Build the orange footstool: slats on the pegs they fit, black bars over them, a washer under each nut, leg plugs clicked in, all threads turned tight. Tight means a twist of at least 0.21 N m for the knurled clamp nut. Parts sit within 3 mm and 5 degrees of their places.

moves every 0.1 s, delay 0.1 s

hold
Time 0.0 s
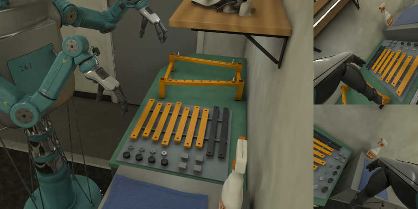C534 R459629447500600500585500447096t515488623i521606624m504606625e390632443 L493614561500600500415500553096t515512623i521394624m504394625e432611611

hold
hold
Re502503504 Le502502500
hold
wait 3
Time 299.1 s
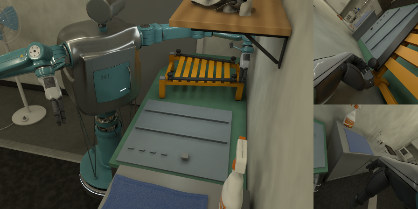C534 R409644457500600500539500408096t515488623i521606624m504606625e330619484 L612678575503600499522500598028t516475624i524431626m506432626e555627628

L500500500t500505500i500495500m500495500
Li500496500
Lt499503500i500499500m501498499
hold
Lt499500500i500501500
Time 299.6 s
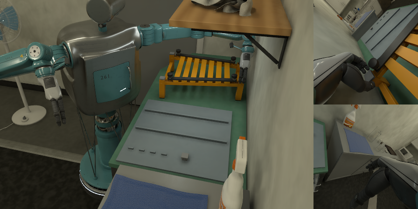C534 R409645457500600500539500408096t515488623i521606624m504606625e330619484 L612677575504600499522500598037t515479624i524428626m507428625e555627628

hold
L500499500i500499500m500499500
L500493500
L500486499
L498477498
L496470495
L489473485
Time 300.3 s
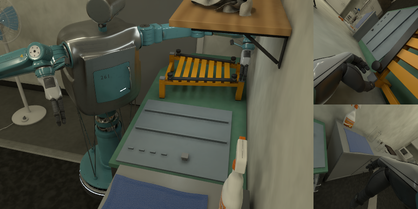C534 R409645457500600500539500408096t515488623i521606624m504606625e330619484 L611671574504600499522500598037t515479624i524427626m507427625e555626628

L481481474
L474490465501501500500
L470496460500501500500e501496500
L468502457
L468506457
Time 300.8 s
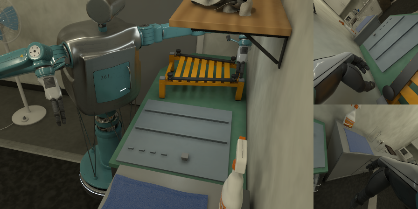C534 R409645457500600500539500408096t515488623i521606624m504606625e330619484 L599663558504600500523499597037t515479624i524427626m507427625e555623628

L468510457
L468511457500501500500
L468512458
L468512458e505498479
L468512458499501501500e504496477
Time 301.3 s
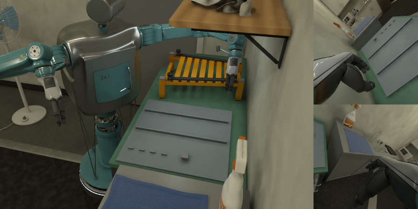C534 R409645457500600500539500408096t515488623i521606624m504606625e330620484 L582668534504600500524499597037t515479624i524427626m507427625e558623619

L469511457
L469512457500500502500
L469512457500500502500
L469512457500501502500
L468512458e498500462
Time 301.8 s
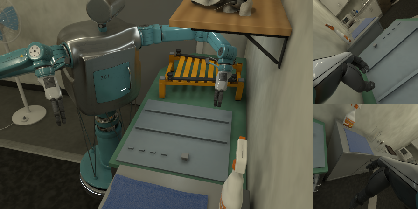C534 R409645457500600500539500408096t515488623i521606624m504606625e330619484 L565675511501600500524499597037t515479624i524427626m507427625e559623601

L468512458e496500461
L469511457e493500460
L469512458e491503459
L468511458499501501500e488504459
L468512458e484503456
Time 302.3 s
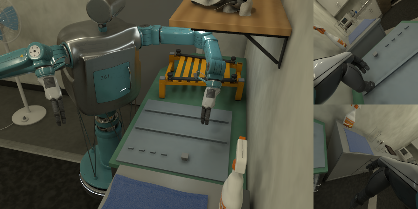C534 R409645457500600500539500408096t515488623i521606624m504606625e330619484 L550680490500600501525499597037t515479624i524427626m507427625e556624584

L469511457
L469511459
L471512461
L476516467
L481519474
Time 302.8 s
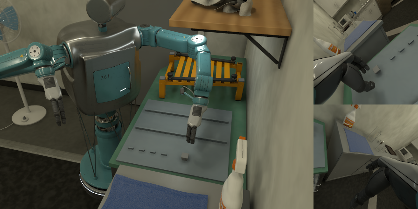C534 R409645457500600500539500408096t515488623i521606624m504606625e330619484 L532687466499600501526500597037t515479624i524427626m507427625e543629558

L488521484
L495520492
L499515497
L500510500
L500506500500501499500
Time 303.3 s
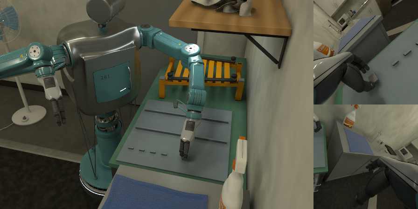C534 R409645457500600500539500408096t515488623i521606624m504606625e330619484 L527697460500600500526500597037t515479624i524427626m507427625e538635553

L500504500
L500502500500500500500
hold
hold
L500500500
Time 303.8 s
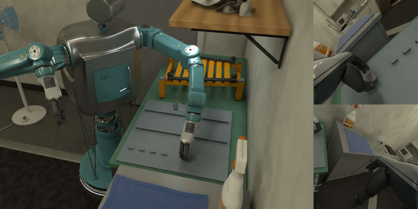C534 R409645457500600500539500408096t515488623i521606624m504606625e330619484 L527699460500600500526500596037t515479624i524427626m507427625e538635553

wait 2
L500506499
L500512499e497503497
L500511499e498503498
L500506499500499500500
hold
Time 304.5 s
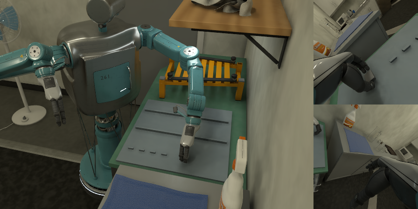C534 R409645457500600500539500408096t515488623i521606624m504606625e330620484 L527702460500600500526500596037t515479624i524427626m507427625e537636552

hold
hold
Lt500495500i500506500m500505500
L500501500
Lt500495500i500506500m500505500
Lt500496500i500506500m500505500
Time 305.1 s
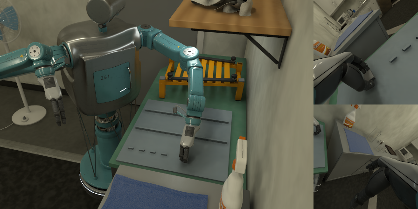C534 R409645457500600500539500408096t515488623i521606624m504606625e330620484 L527703459500600500526500597029t515476624i524432626m507431625e537637552

Lt500501500i500501500m500505500
Lt501495499i500504499m500502499
Lt502482495i499508497m499506497
Lt503471490i498513495m499510495
Lt503470489i498514495m499512495
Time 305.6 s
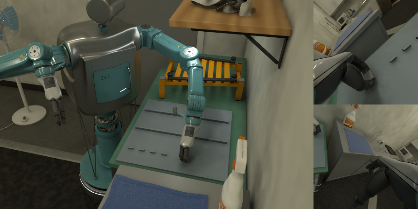C534 R409645457500600500539500408096t515488623i521606624m504606625e330620484 L527703459500600500526500597025t515474624i524434625m506434625e537637551

Li498515495m499513495
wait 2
Lm500513495
L500496500
L500488500
L500480500
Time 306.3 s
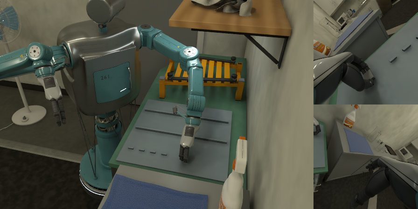C534 R409645457500600500539500408096t515488623i521606624m504606625e330620484 L527702459500600500526500597024t515473624i524434625m506434625e537636552

L500477501
L500480501
L500486500
L500492500
hold
